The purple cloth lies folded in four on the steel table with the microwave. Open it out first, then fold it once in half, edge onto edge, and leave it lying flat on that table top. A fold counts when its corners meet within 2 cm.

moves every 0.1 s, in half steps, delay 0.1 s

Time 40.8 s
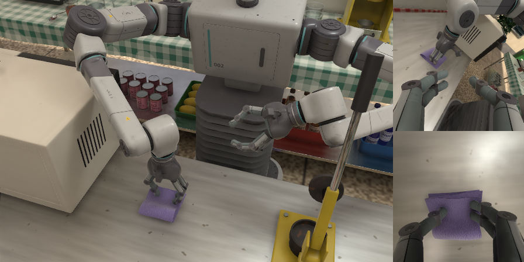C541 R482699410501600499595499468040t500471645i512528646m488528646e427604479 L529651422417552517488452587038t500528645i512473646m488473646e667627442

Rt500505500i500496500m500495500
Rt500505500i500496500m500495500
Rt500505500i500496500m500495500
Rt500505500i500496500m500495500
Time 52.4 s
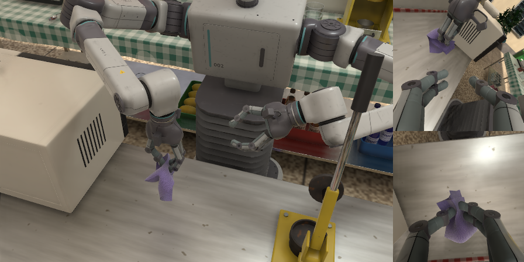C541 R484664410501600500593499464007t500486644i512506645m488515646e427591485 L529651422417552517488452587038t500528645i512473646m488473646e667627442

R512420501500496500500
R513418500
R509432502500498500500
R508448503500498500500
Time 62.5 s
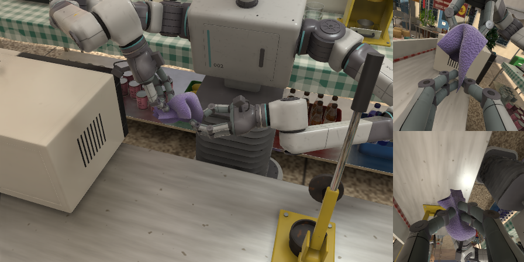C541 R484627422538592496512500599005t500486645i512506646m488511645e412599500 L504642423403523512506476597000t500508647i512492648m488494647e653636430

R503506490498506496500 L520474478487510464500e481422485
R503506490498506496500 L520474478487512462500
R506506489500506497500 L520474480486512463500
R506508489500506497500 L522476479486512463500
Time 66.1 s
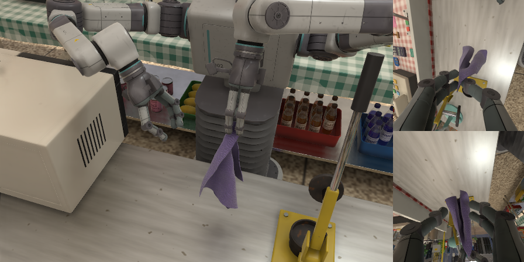C541 R486639414550580468554500584038t500472646i512527647m488527646e405608510 L524622395485589457529545584000t500508647i512492648m488495647e626576431

R489516524498516493500 L503500505469500511500
R492510519498512493500 L502500504475500509500
R496506512 L503498502486500504500
hold
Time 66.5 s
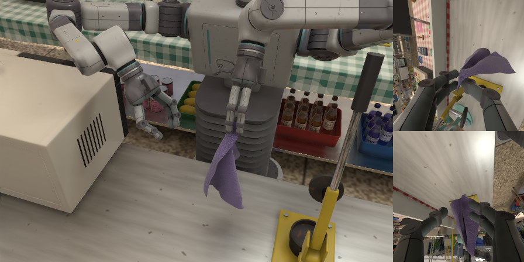C541 R483643419550577460564498577038t500472646i512527647m488527646e401611519 L524622395479576438524565572000t500508647i512492648m488494647e630575434

hold
L502498501
hold
hold
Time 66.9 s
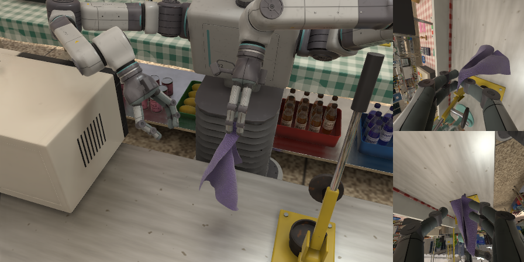C541 R483644419551576460564498576038t500472646i512527647m488527646e401612520 L524622395479575437524567571000t500508647i512492648m488494647e630575434

R505496504
R506496502
hold
hold
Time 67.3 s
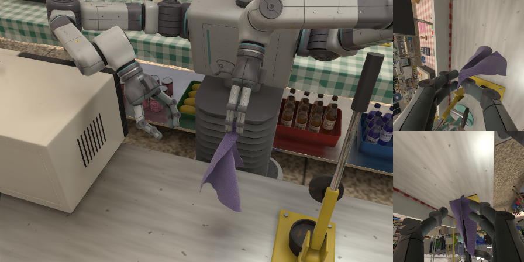C541 R483644419551576460564498577038t500472646i512527647m488527646e401612520 L524622395479575437524567571000t500508647i512492648m488494647e630575434

hold
hold
hold
hold
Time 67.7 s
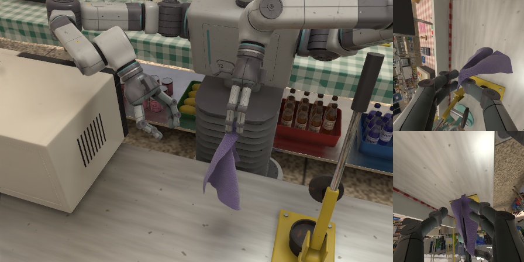C541 R483644419551576460564498577038t500472646i512527647m488527646e401611520 L524622395479575437524567571000t500508647i512492648m488494647e630575434

R502496501500502500500
hold
hold
hold
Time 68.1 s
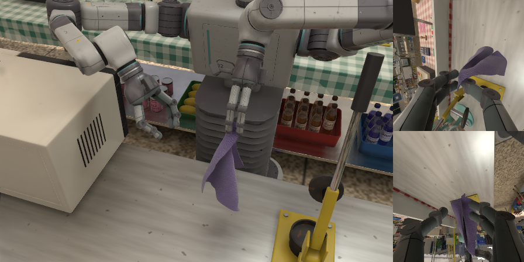C541 R483643419550576459565498576038t500472646i512527647m488527646e401611520 L524622395479575437524567571000t500508647i512492648m488494647e630575434

hold
hold
hold
R503498502
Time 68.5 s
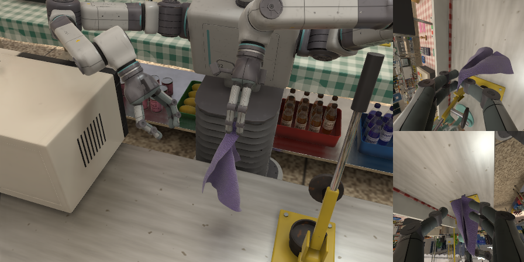C541 R483643419550576459565498576038t500472646i512527647m488527646e401611520 L524622395479575437524567571000t500508647i512492648m488494647e630575434

hold
hold
hold
hold
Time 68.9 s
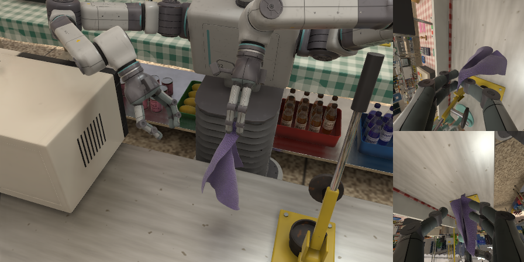C541 R483643419550576459565498576038t500472646i512527647m488527646e401611520 L524622395479575437524567571000t500508647i512492648m488494647e630575434

hold
hold
hold
hold
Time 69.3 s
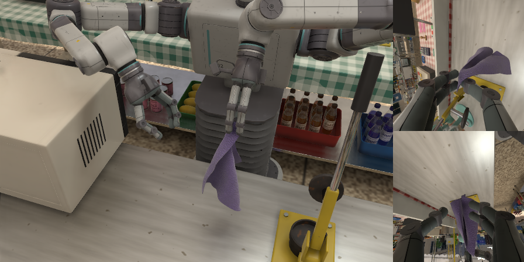C541 R483644419550576459565498576038t500472646i512527647m488527646e401611520 L524622395479575437524567571000t500508647i512492648m488494647e630575434

hold
hold
hold
hold
